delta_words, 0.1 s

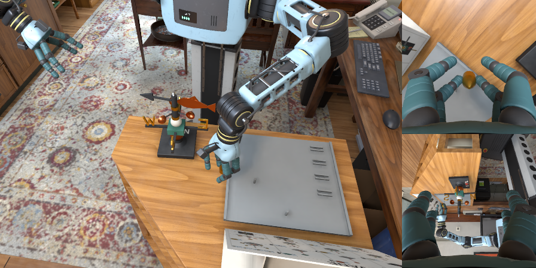R -418 516 763, 64 76 -9, 13 0 99, 112, tips 19 -66 131, 19 66 131, -19 66 131, -19 -66 131. L 57 674 455, -12 99 -9, -57 0 82, 36, tips 19 26 131, 19 -26 131, -19 -18 132, -19 18 133. Base. Camera 1584, 1 75 66, 100 -1 0

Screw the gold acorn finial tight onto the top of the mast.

R right 0 tipaway 0i500500500m500500500r500500500 L left 30 up 49 away 44 tipaway 1 ccw 4 open 1t500500500i500500500m500511497r500490497 B500500500
